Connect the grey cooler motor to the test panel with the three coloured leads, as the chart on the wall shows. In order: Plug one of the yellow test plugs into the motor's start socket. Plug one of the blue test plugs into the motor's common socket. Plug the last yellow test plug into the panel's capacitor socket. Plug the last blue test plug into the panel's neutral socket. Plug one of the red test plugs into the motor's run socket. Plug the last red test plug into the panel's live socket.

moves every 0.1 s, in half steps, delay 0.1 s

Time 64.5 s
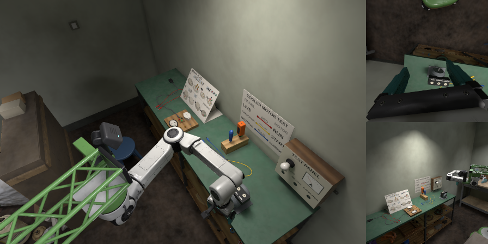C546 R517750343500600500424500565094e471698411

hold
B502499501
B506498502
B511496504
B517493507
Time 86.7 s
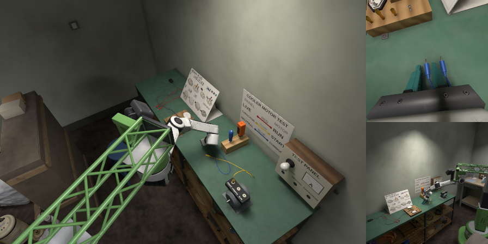C546 R505832513474576559591500541026e464729461

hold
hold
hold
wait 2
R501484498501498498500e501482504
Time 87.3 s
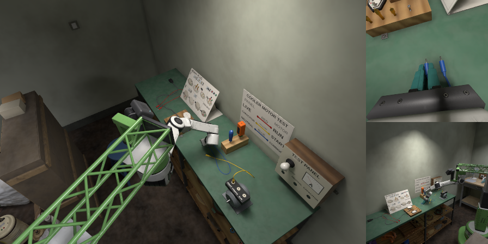C546 R506832513474576559591500540011e464729461

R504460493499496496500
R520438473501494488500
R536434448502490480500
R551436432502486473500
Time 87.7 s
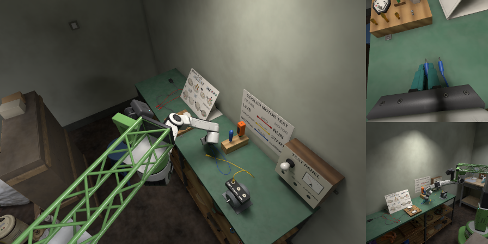C546 R507825511476577559590496543012e462723463

R555440426501482469500
R553446424499480466500e488474505
R550450427499480466500e491480504
R547456430499480466500e493488502
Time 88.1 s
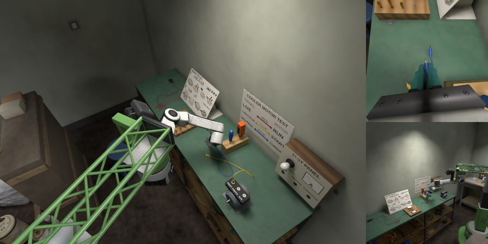C546 R518813496486581557582477553011e459716464

R547460432497480466500e491496502
R544462434496480465500e494500500
R542464435496480465500
R541464437496480465500
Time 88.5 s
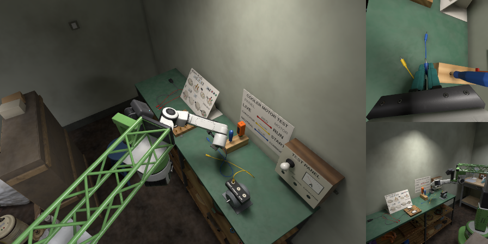C546 R528804481499584555565459564011e458715464

R539466438495480467500
R539468438493480467500
R539470438493480467500
R537470438493480467500
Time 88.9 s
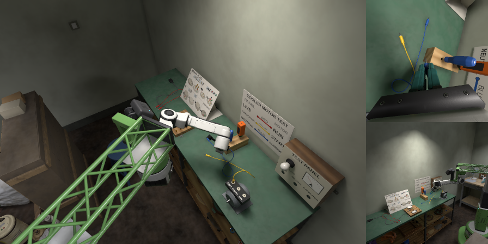C546 R536797468512584552543448574011e456718464

R536470435491480468500e507522496
R536472435489480468500
R536472435489480468500
R534472435489480468500
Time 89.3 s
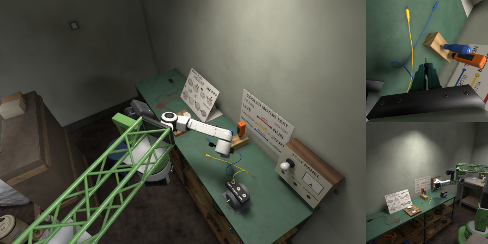C546 R545790454525583549516446583011e458725463

R532472434489482468500
R532472432487482467500
R533474430486482469500e525538484
R530474425486480469500e532538482
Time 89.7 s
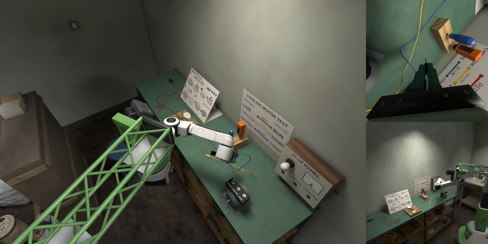C546 R551785441537581546495452588011e460731461

R529476423484482468500e531542478
R525476420482482468500e533548474
R522478417482482470500
R518482409482482470500
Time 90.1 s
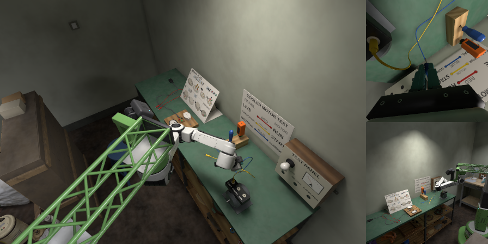C546 R557780426548576543473466590011e467740456

R510490403482484470500
R491504402482484470500
R471522406481486472500e501566454
R456538429484488477500e470556468
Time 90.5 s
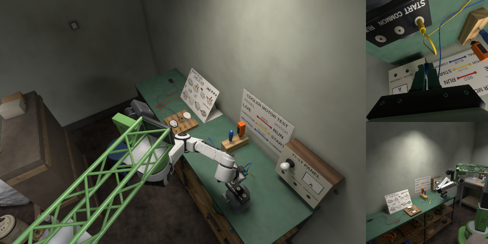C546 R559778406559570540457486589011e474753448

R450550456487490482500e447542482
R462548481491494487500
R481538494495498494500
R494522498
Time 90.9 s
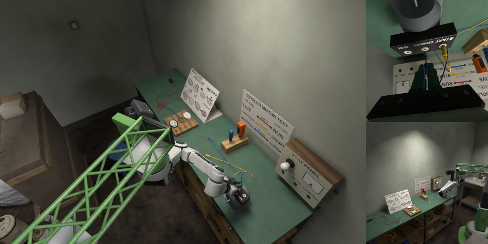C546 R549788395566564538449502586011e464763443

R498508499
hold
R500500500500500500500
hold
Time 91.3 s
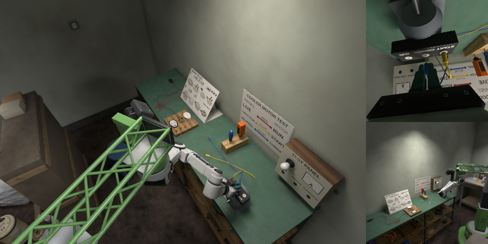C546 R549790395566565538449502586011e464763443

R506496500
R519490499501500498500
R532490499504500493500
R542496500510500486500
R523500500513500483500
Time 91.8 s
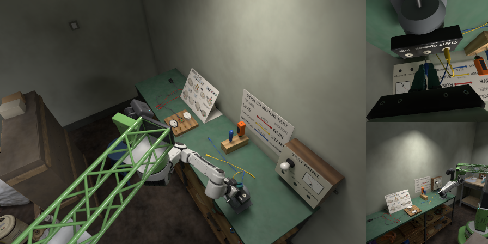C546 R553789395568563538449502586011e466764442

R483498501513500485500e491494510
R458498500510500488500e479490515
R464506502506500493500
R481508501
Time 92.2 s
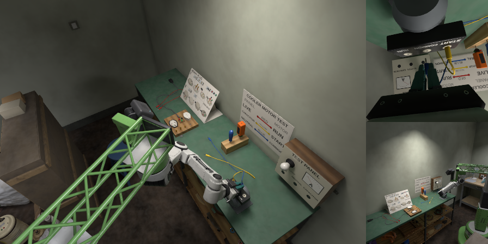C546 R552789395574552543449500586011e465763443

hold
R498502499
hold
hold
